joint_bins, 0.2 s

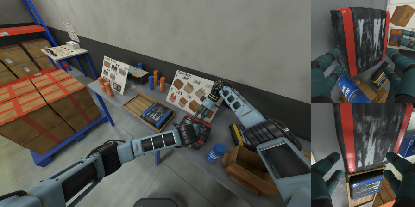R joints 63 31 -48 44 -104 98 42, 568 -289 1004, -16 35 -92, -78 53 33, 78, tips 18 -47 131, 19 47 131, -19 47 131, -19 -47 131. L joints 45 -7 -75 85 -164 72 44, 447 -209 1002, 50 -39 -77, 61 -48 63, 77, tips 19 47 131, 19 -46 131, -19 -46 131, -19 47 131. Torso joints 828. Base. Head 0 44. Camera 133 -7 1532, 72 0 -69, 0 -100 0

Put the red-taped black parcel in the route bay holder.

129 127 128 126 128 128 128 178 128 128 128 128 128 128 128 128 128 128 128 128 128 129 128 128 128 128 128 176 128 128 128 128 128 128 128 128 128 128 128 128 128 118 114 135 128 128
